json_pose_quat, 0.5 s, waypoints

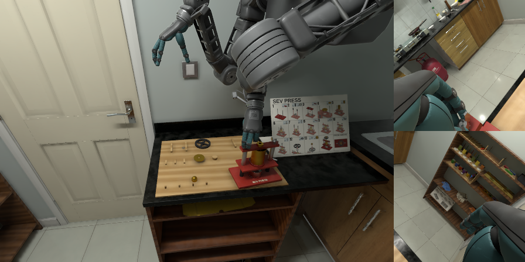R 410 -205 1341, 0 0 -100, 100 0 0, 96, tips 15 -12 123, 21 106 124, 4 106 125, -13 107 122. L 199 25 1053, 0 1 -100, -57 -82 -1, 7, tips 14 -35 124, 23 -58 125, 6 -57 125, -10 -43 56. Base. Camera 576 505 1465, -29 -81 -51, -94 35 -2
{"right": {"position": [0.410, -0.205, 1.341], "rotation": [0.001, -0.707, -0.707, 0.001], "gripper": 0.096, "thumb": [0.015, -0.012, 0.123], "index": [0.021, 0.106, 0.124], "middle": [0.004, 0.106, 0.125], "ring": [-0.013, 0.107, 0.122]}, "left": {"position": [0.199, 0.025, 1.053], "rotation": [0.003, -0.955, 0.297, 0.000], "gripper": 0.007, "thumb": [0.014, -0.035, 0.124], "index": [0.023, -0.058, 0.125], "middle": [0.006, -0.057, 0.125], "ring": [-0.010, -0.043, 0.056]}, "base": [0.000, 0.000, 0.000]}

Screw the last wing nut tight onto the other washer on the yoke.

{"right": {"position": [0.412, -0.206, 1.342], "rotation": [0.000, -0.707, -0.707, 0.001]}, "left": {"position": [0.201, 0.024, 1.055], "rotation": [0.003, -0.929, 0.370, 0.000], "gripper": 0.000, "thumb": [0.017, -0.053, 0.117], "index": [0.022, -0.049, 0.122], "middle": [0.006, -0.050, 0.121]}}
